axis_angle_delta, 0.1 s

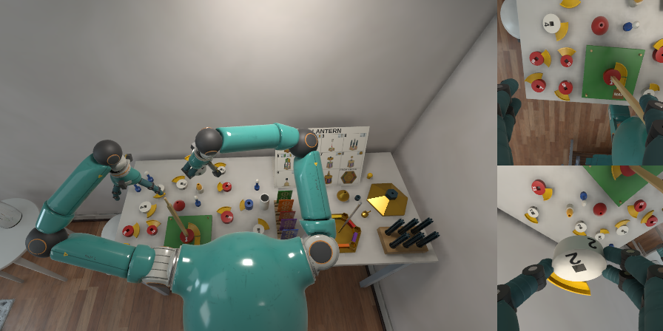R 381 139 378, 31 30 -90, -70 72 0, 50, tips 0 -36 145, 12 32 147, -12 32 147. L 320 354 318, 0 0 -100, 0 -100 0, 126, tips 0 75 145, 12 -74 147, -12 -74 147. Base. Camera -141 -16 1112, 57 -2 -82, -6 -100 -1

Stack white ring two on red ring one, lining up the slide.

right position: -3.8 2.9 3.0; rotation: -0.03 -0.01 1.00 16.0; gripper: 3.5; thumb: 0.0 2.2 -0.6; index: 0.0 -1.8 -0.4; middle: 0.0 -1.9 -0.5
left position: 0.0 0.0 0.0
base: 0.0 0.0 0.0
